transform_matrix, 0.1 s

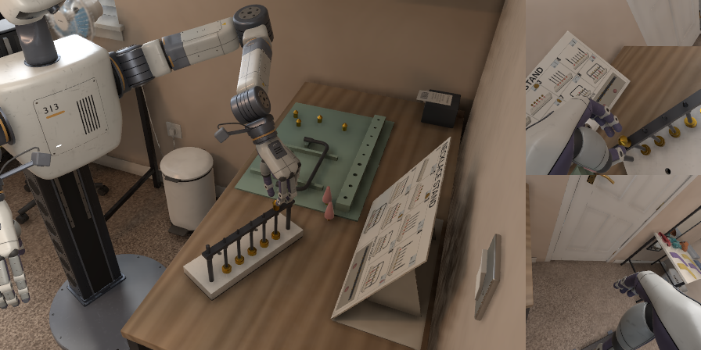R 443 -299 241, 0 0 -100, 91 -41 0, 96, tips 15 -12 123, 21 106 124, 4 106 125, -13 107 122, -28 104 102. L 583 233 164, 0 0 -100, -100 9 0, 20, tips 15 -29 125, 24 -64 126, 7 -64 125, -10 -40 66, -21 -39 60. Base. Camera 1135 -402 897, -54 57 -62, 73 68 -1
right matrix: 0.412 0.911 -0.002 0.443 0.911 -0.412 -0.005 -0.299 -0.005 0.000 -1.000 0.241; gripper: 0.096; thumb: 0.015 -0.012 0.123; index: 0.021 0.106 0.124; middle: 0.004 0.106 0.125; ring: -0.013 0.107 0.122; little: -0.028 0.104 0.102
left matrix: -0.090 -0.996 -0.003 0.583 -0.996 0.090 0.002 0.233 -0.002 0.003 -1.000 0.164; gripper: 0.020; thumb: 0.015 -0.029 0.125; index: 0.024 -0.064 0.126; middle: 0.007 -0.064 0.125; ring: -0.010 -0.040 0.066; little: -0.021 -0.039 0.060
base: 0.000 0.000 0.000

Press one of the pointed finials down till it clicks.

right matrix: 0.412 0.911 -0.002 0.443 0.911 -0.412 -0.005 -0.299 -0.005 0.001 -1.000 0.241
left matrix: -0.091 -0.996 -0.003 0.583 -0.996 0.091 0.002 0.233 -0.002 0.003 -1.000 0.164; gripper: 0.009; thumb: 0.015 -0.035 0.125; index: 0.024 -0.058 0.126; middle: 0.006 -0.059 0.125; ring: -0.010 -0.040 0.065; little: -0.021 -0.039 0.059
